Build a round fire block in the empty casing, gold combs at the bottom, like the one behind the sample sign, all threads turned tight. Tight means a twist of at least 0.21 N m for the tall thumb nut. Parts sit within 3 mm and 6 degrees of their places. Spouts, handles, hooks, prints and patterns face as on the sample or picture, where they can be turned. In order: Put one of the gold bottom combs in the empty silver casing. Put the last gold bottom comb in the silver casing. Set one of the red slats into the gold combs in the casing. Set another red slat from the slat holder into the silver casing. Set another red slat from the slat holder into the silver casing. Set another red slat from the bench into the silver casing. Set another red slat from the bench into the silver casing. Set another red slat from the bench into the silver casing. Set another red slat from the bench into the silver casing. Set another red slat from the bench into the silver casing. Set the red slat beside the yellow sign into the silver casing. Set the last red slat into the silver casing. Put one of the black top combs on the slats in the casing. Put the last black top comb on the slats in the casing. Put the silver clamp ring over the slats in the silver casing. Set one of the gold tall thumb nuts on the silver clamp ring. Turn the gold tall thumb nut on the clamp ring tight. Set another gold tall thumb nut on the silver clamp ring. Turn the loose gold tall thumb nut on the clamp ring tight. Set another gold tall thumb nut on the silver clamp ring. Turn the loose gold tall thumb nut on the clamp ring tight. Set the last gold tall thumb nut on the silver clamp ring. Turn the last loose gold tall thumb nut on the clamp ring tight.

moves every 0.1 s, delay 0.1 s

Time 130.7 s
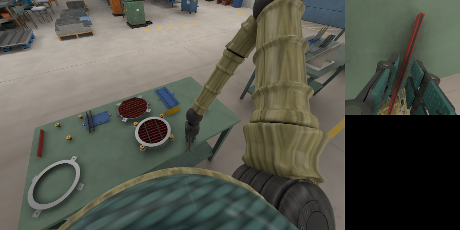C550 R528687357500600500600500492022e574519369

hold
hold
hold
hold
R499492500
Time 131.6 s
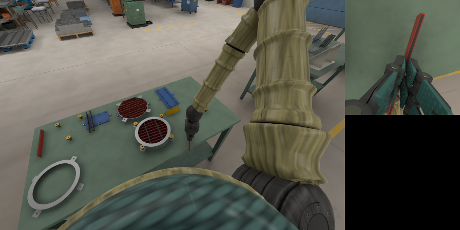C550 R526681359500600500600500492005e569512366

R476466527499501500500e497475484
R470475530499505500500e505492494
R464487531500508500500e499505504
R458496531500510500500
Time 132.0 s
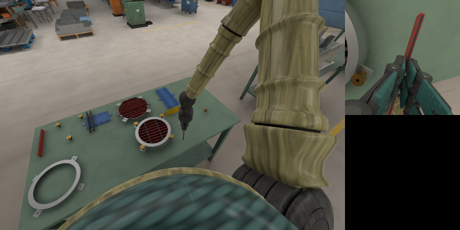C550 R515668371500600500599500488005e563501361

R455499531500511501500
R455499530501511501500
R457499530501511500500
R458500530501511500500
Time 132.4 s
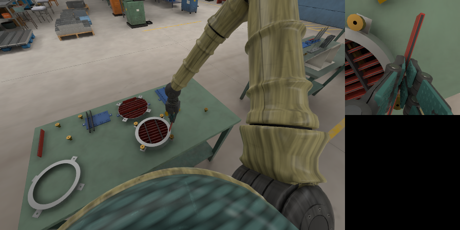C550 R494667386500600500596499471005e553508366

R456501530501511501500e477517510
R456500530501511501500e476518510
R457499530500511500500
R456499531501511500500
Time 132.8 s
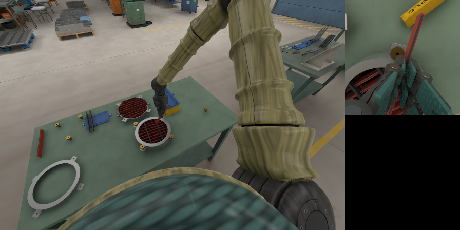C550 R474667398500600500589499455005e541516370

R456501530501511501500
R456500530501511501500
R457499530501511500500
R457499531501511500500
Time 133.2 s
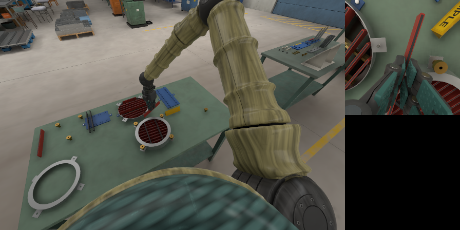C550 R455667412500600499580499441005e527524373

R457501530501510500500
R456500530501511501500e469527504
R456500531501511501500e468529502
R458500531501511500500e465531500
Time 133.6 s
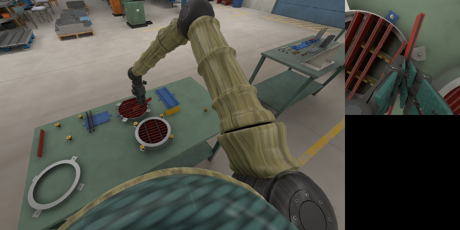C550 R436667425500600499569499428005e513536374

R457500531501511500500
R456500530501511500500
R458502529502510500500
R467510523502508500500
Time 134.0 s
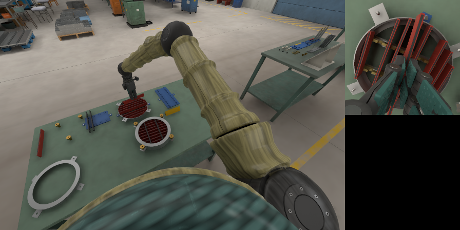C550 R416666438500600499557499418005e496553372

R478519516501506500500
R490522509
R498520504
R501511500
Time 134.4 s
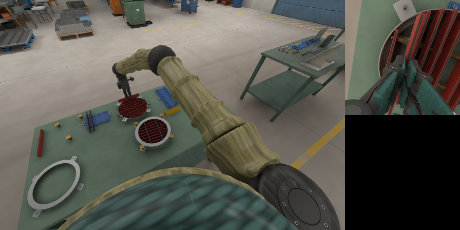C550 R408673443500600499551499414005e488565370

hold
R501499500
hold
hold
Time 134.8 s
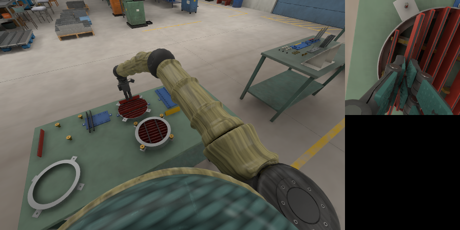C550 R408676444500600500551500414005e488567370

hold
hold
R501500500
hold
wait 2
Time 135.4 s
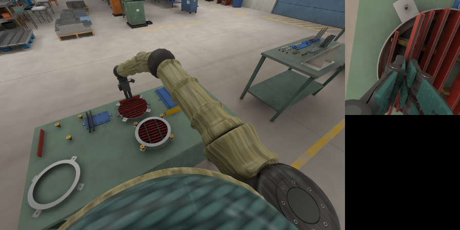C550 R408676444500600500551500414005e488567370

hold
R499502499
R499504499
R499505500
R499505500499500500500
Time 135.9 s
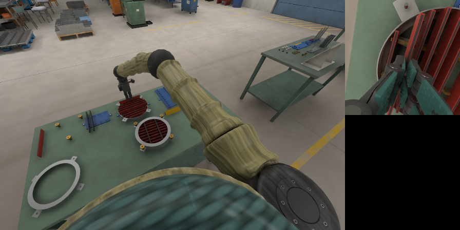C550 R408677444500600500551500414005e488568370

R499505499
R500505500
R500504501
R499504501
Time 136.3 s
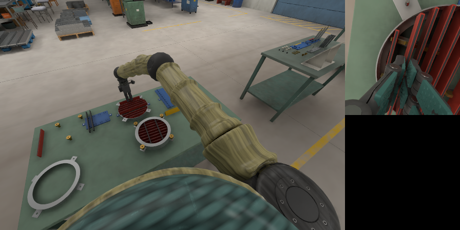C550 R408680444500600499551499414005e487571370

R499504501
R499505500
R500505500
R500505500
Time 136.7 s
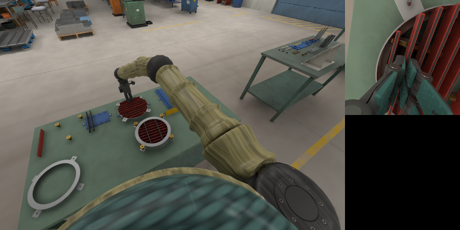C550 R407682444500600499551499414005e486574370

R500505500
R500504499
R500502499
hold
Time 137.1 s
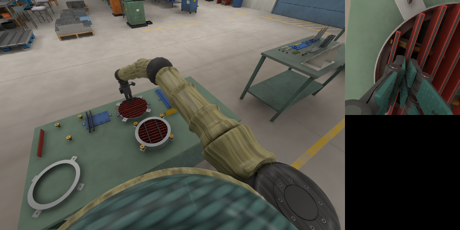C550 R407684444500600499551499414005e486575370

hold
R499501500500500500510
R499501500500500500504
R500497500
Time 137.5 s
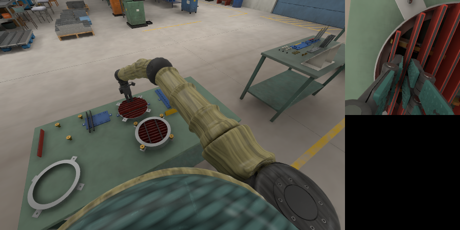C550 R407684444501600499551499414012e486575370

R500491500
R500484499500500500532
R500478499
R500471500
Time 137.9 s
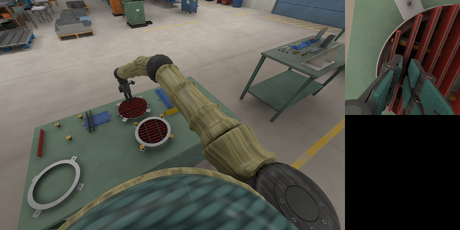C550 R407678444500600499551499414033e487570370

R500464500
R500460500e510473501
R500462500500501501500
R501470501
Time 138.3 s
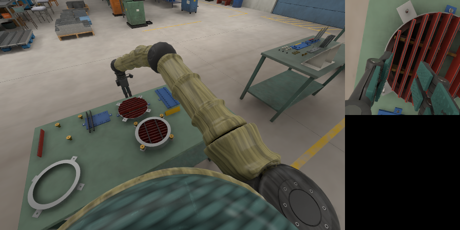C550 R407664444500600500551500414042e489561370

R500480500500500500500
R499488500
hold
hold
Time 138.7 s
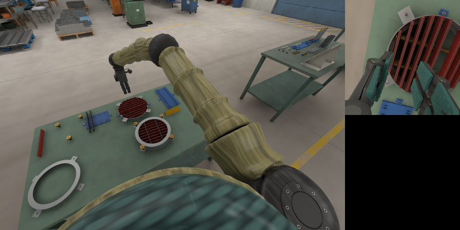C550 R407656444500600500550500414042e491554370

hold
B500500503
B501500512
B503500524
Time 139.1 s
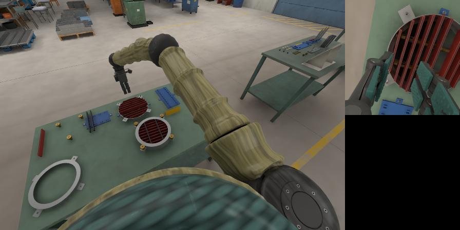C550 R407656444499600500550500414042e490554370

R497500499 B504500537
B505500547
B506500557
R499499499 B507500564
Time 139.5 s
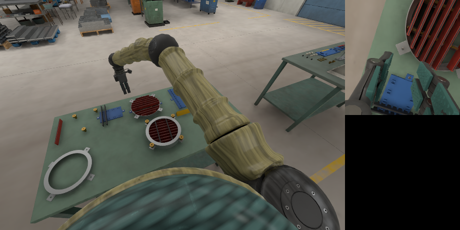C550 R407656444500600500550500414042e491554370

B508501571
R498500499 B508501574
B508501575
B508501574
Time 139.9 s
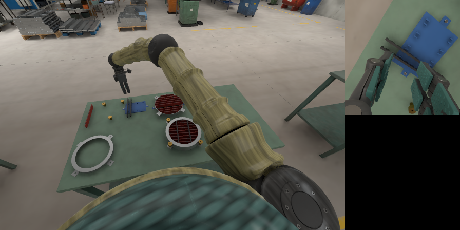C550 R406656444500600500550500414042e491554370

B508501571
R500500500500499500500 B507501565
R500500500 B506500557
B505500549
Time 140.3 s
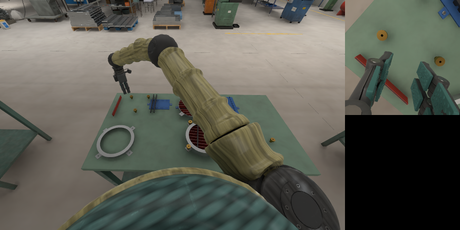C550 R406657444500600499551499414042e490555370

R502498500 B504500538
B503500525
R502500501 B501500512
R504500501
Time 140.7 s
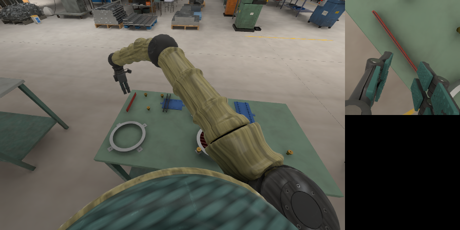C550 R407656444500600500551500414042e491554370

hold
hold
R499500499500501500500
R499500500
